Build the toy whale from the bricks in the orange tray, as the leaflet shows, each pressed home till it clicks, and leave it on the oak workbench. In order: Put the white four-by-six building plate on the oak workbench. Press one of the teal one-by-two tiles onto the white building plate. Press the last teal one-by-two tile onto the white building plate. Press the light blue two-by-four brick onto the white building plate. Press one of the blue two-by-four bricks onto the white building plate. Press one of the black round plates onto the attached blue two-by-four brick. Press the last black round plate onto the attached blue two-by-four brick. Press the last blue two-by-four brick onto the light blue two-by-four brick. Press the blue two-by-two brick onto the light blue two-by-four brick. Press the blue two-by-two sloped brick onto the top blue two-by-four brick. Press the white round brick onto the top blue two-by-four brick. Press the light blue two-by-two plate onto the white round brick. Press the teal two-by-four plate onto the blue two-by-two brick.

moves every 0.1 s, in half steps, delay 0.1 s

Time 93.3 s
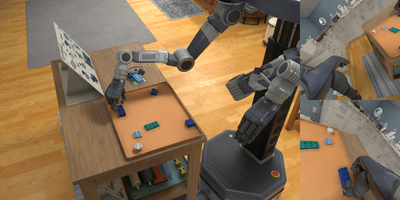C541 R456723491500600500455500411020t517522606i517572607m506544574r490540566l479539559e535692539 L580687414500600500585500552096t515512623i521394624m504394625r487393622l472396602e587688476

R502512500
R502506500
R502502500
hold
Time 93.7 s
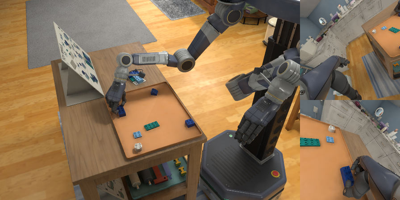C541 R456727491500600500456500410020t517522606i517572607m506544574r490540566l479539559e535693539 L580687414500600500585500552096t515512623i521394624m504394625r487393622l472396602e587688476

hold
Rt500504500i500496500
Rt500505500i500495500
hold
Ri501495500
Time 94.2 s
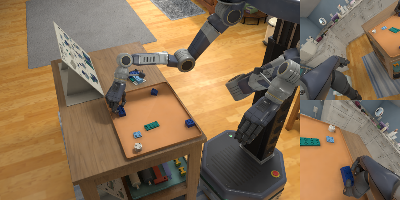C541 R456727491500600500456500410016t517525606i517569607m506544574r490540566l479539559e536693539 L580687414500600500585500552096t515512623i521394624m504394625r487393622l472396602e587688476

Rt500499499i500498499r500500499
Rt500502498i500496498m500500498r500500497l500500498
Rt501505498i501495498m500500497l501500497
Rm500500497r500500497
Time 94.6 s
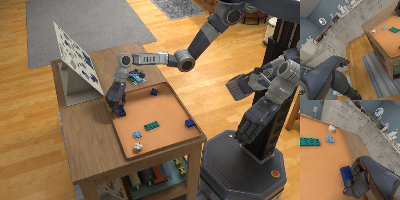C541 R456727491500600500456500410016t517525606i517567607m506544573r490540565l479539559e536693539 L580687414500600500585500552096t515512623i521394624m504394625r487393622l472396602e587688476

Rt501506498i501493498m500500497r500500497l501501498
R502496500m500500497r500500497l500500498
R502490500m500500497r500500497l500500498
R502482502
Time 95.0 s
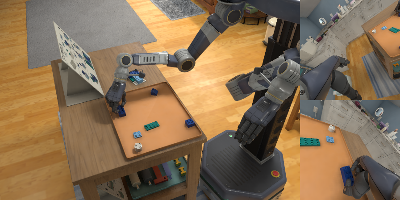C541 R456727491500600500456500410015t518525607i517567608m506544569r490540561l479540556e535693539 L580687414500600500585500552096t515512623i521394624m504394625r487393622l472396602e587688476

R502474502m500500497r500501497l500501498
R502468500
R502468500m500500497r500501498l500501498
R502478500
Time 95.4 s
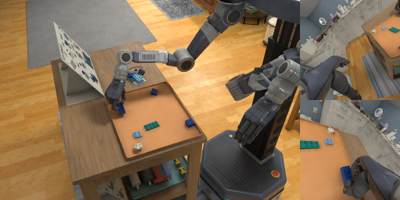C541 R456722491500600500456500410015t518525607i517567608m506544566r490541558l479541553e535692539 L580687414500600500585500552096t515512623i521394624m504394625r487393622l472396602e587688476

Rt499507497m500501498r499501498l500501498
hold
hold
R506482515500498500500t500506498r500502499
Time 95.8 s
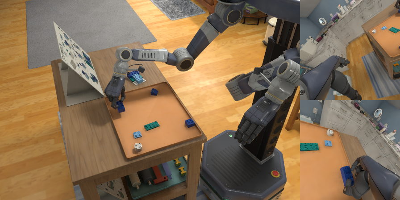C541 R456719491500600500456500410015t517526607i517567608m506545563r490542556l478542551e534691538 L580687414500600500585500552096t515512623i521394624m504394625r487393622l472396602e587688476

R511468535500496500500
R516472562500492500500
R519486586500490500500e506510542
R521492596500490500500
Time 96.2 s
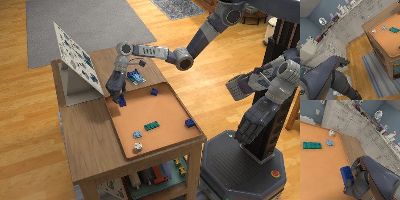C541 R457715498500600500459500409015t517526607i517567608m506545563r490543555l478542551e534692542 L580687414500600500585500552096t515512623i521394624m504394625r487393622l472396602e587688476

R523496598500490500500
R523498598500488500500
R523498596500488500500
R523496596500490500500
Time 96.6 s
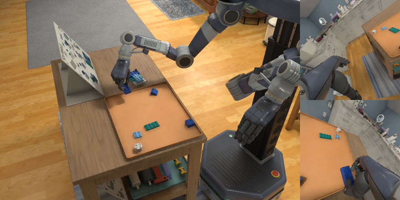C541 R462714520499600499466499406015t517526607i517567608m506545563r490543555l478542551e537695551 L580687414500600500585500552096t515512623i521394624m504394625r487393622l472396602e587688476

R523498598500490500500
R523498598500488500500
R523498596500488500500
R520504590500490500500
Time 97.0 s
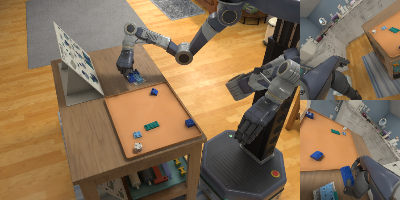C541 R466714541498600499474498403015t517526607i517567608m506545563r490543555l478542551e538695559 L580687414500600500585500552096t515512623i521394624m504394625r487393622l472396602e587688476

R519510580500492500500
R514518552502494500500
R508522525
R503516508
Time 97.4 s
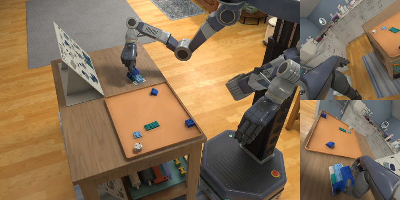C541 R470716558498600498481498402015t517526607i517567608m506545563r490543555l478542551e539694566 L580687414500600500585500552096t515512623i521394624m504394625r487393622l472396602e587688476

R502504502
hold
hold
hold
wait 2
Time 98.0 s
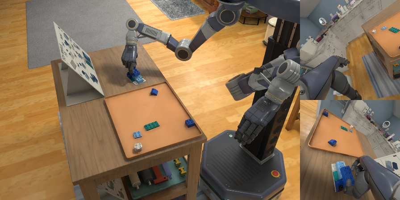C541 R470719559499600499481499402015t517526607i517567608m506545563r490543555l478542551e540694566 L580687414500600500585500552096t515512623i521394624m504394625r487393622l472396602e587688476

R504498497
hold
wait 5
R500500502500504498500
R501502504499508496500
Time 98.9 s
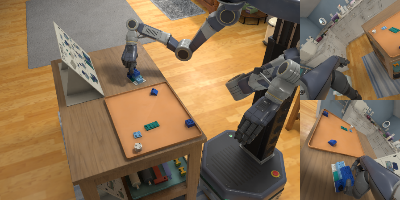C541 R470719559499600499481499402015t517526607i517567608m506545563r490543555l478542551e540695566 L580687414500600500585500552096t515512623i521394624m504394625r487393622l472396602e587688476

R503504504
R502504502
R502502500
R502502498
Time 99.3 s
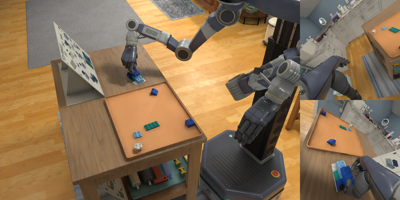C541 R470720560500600499477499403015t517526607i517567608m506545563r490543555l478542551e540695566 L580687414500600500585500552096t515512623i521394624m504394625r487393622l472396602e587688476

hold
hold
hold
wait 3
R504504499498500500500
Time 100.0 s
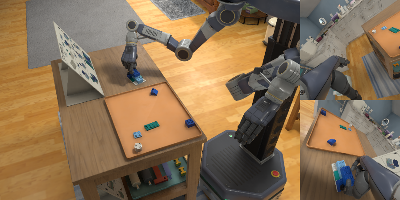C541 R470720559500600499477499403015t517526607i517567608m506545563r490543555l478542551e540695566 L580687414500600500585500552096t515512623i521394624m504394625r487393622l472396602e587688476

R504512499496502501500
R502520502494502501500
R504530501494500501500
R504538499
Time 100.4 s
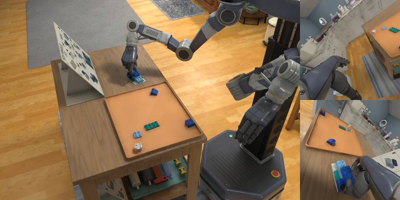C541 R470721560499600496477495403016t517526606i517568607m506545563r490543555l478542551e540695566 L580687414500600500585500552096t515512623i521394624m504394625r487393622l472396602e587688476

R504540499
R502542500
R502542500495498497500
R502542500493498497500
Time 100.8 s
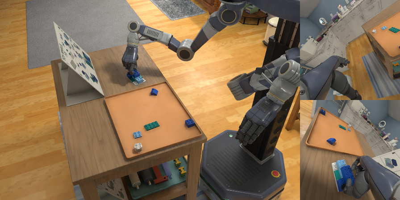C541 R470722560497600495477495403016t517526604i517569606m506545563r490543555l478542551e541695566 L581687414499600500585500552096t515512623i521394624m504394625r487393622l472396602e587688476

R502542502491500497500
R502540500
R502536500
R502524498501500494500
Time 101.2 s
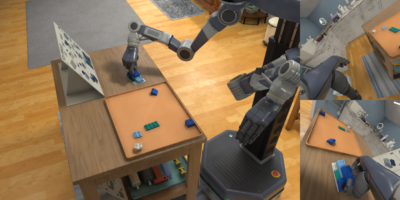C541 R470722560496600492477491403015t517527603i517570607m506545563r490543555l478542551e541696566 L581687414500600500585500552096t515512623i521394624m504394625r487393622l472396602e587688476

R501512496507500493500
R501502496509498493500
R501496496507498495500
R504496497504500499500
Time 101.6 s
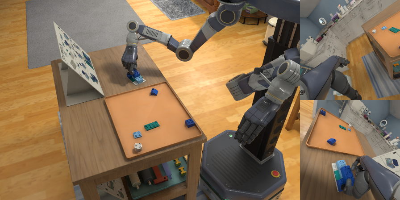C541 R470722560500600497477497403015t517526606i517568607m506545563r490543555l478542551e540695566 L580687414500600500585500552096t515512623i521394624m504394625r487393622l472396602e587688476

hold
R504498499500500500500
hold
Rt501505498i501495498
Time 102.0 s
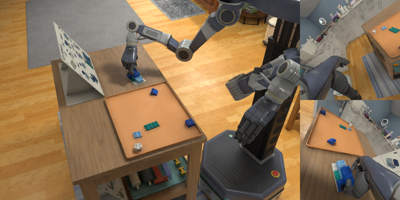C541 R470721559500600498477498403015t517526607i517567608m506545563r490543555l478542551e540695566 L580687414500600500585500552096t515512623i521394624m504394625r487393622l472396602e587688476

Rt500502499i500498499
Rt500499500i500501500
Rt500497500i500502500
Ri500503500
Rm500499502r500499502l500499501
Rm500499506r500498504l500499504
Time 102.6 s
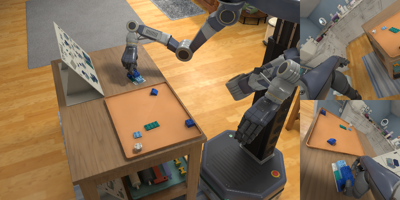C541 R470721559500600498477498403019t517523607i517570608m506545563r490543555l478542551e540695566 L580687414500600500585500552096t515512623i521394624m504394625r487393622l472396602e587688476

Rm500498507r500498507l500499503
Rm500500506r500500505l501499505
Rm500500505r500500503
Rr500500502l500500503
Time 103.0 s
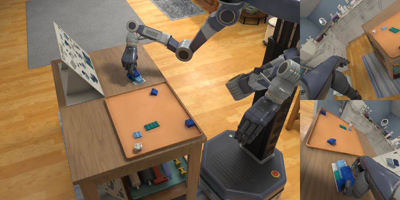C541 R470721559500600498477498403019t517523607i517571608m506543571r490541562l478540556e540695566 L580687414500600500585500552096t515512623i521394624m504394625r487393622l472396602e587688476

R502496500t500504500i500496500m500500503r500499504l500499503
R502488500t500503499i500498499m500500501r500499503
R506478497t500503500i500497500
R517472479500506500500t500501499i500499499
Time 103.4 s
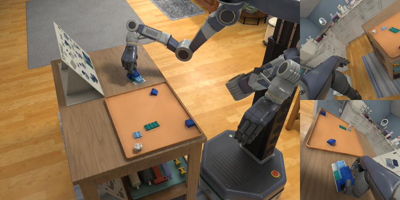C541 R470720559500600498477498403015t517525606i517568607m506543574r490540566l478539559e540695566 L580687414500600500585500552096t515512623i521394624m504394625r487393622l472396602e587688476

R532474457500514500500t500503499i500496499m500500498r500500498l501501499
R548484434500520500500t500499500i500499500m500501500r500500501l501500500
R558492420500524500500t500501500i500497500m500500499r500500499l500500499
R562496416500526500500t501500501i500501501m500500501r500500501l500500501
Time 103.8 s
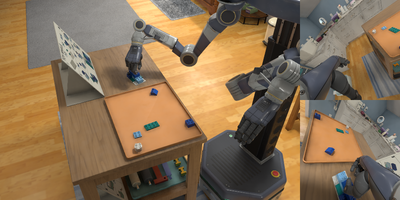C541 R476716551500600498468498405012t517527606i518566607m506543573r490540565l479539559e546700561 L580687414500600500585500552096t515512623i521394624m504394625r487393622l472396602e587688476

R562498416500526500500m500500501
R562498416500526498500
R561498414500526498500
R561500414500526500500
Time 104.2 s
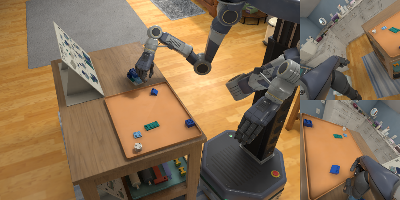C541 R491715530500600499448499415013t518527607i518566608m506543574r490540566l479539560e561708552 L580687414500600500585500552096t515512623i521394624m504394625r487393622l472396602e587688476

R562500416500526500500
R562498416500526500500
R562498416500526500500
R560500416500526500500
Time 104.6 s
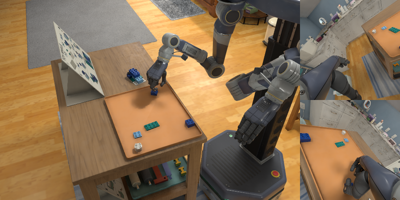C541 R504715511499600499432499427013t518527607i518567608m506543574r490540566l479539560e576712549 L580687414500600500585500552096t515512623i521394624m504394625r487393622l472396602e587688476

R560500416500526500500
R561500414500526500500
R561500414500526498500
R560498416500526498500
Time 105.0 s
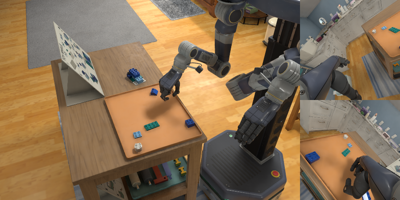C541 R517716492499600500419500442013t518527607i518567608m506543574r490540566l479539560e582712550 L580687414500600500585500552096t515512623i521394624m504394625r487393622l472396602e587688476

R560500418500526500500
R560504418500526500500
R555510425500524500500
R538520447500516500500
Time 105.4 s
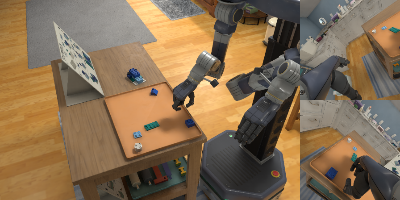C541 R530716474500600500409500458013t518527607i518567608m506543574r490540566l479539560e576712545 L580687414500600500585500552096t515512623i521394624m504394625r487393622l472396602e587688476

R522526470498508498500
R510518488498504498500
hold
hold
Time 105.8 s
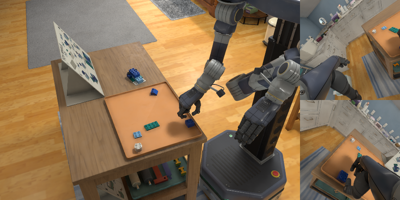C541 R534720468500600500407500464013t518527607i518567608m506543574r490540566l479539560e574711542 L580687414500600500585500552096t515512623i521394624m504394625r487393622l472396602e587688476

hold
hold
hold
R500500502
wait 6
R502512502
R502524502
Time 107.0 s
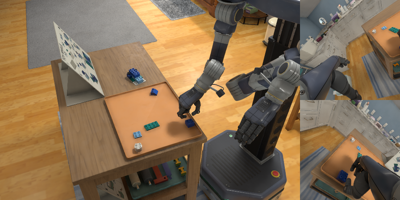C541 R534721468500600500407500464013t518527607i518567608m506543574r490540566l479539560e574711543 L580687414500600500585500552096t515512623i521394624m504394625r487393622l472396602e587688476

R502526500
R502520500
R502512502
R500508502
